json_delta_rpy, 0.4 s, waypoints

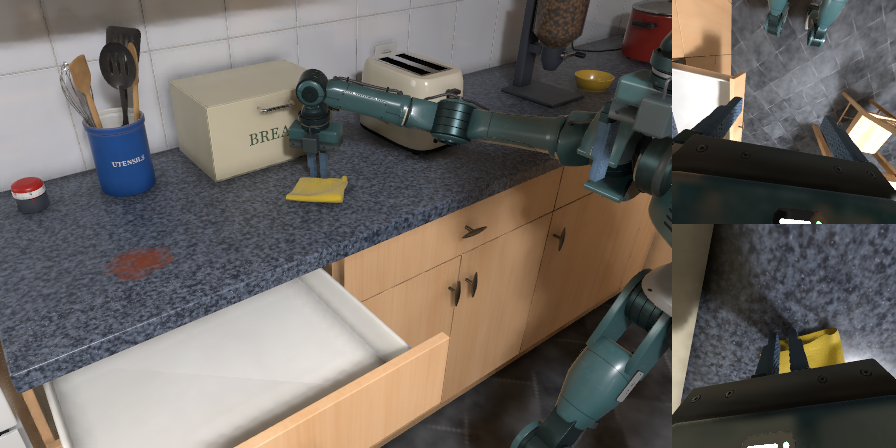R 335 -738 925, -9 -6 -99, -63 78 1, 13. L 351 -31 1201, 0 0 -100, 0 100 0, 110. Camera 949 217 1503, -48 -69 -54, -82 57 -1

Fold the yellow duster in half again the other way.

{"right": {"position": {"x": -3.1, "y": 3.2, "z": -2.0}, "rotation": {"roll": -0.1, "pitch": -0.1, "yaw": 0.0}, "grip": 0.00}, "left": {"position": {"x": 0.7, "y": -0.6, "z": 0.1}}}
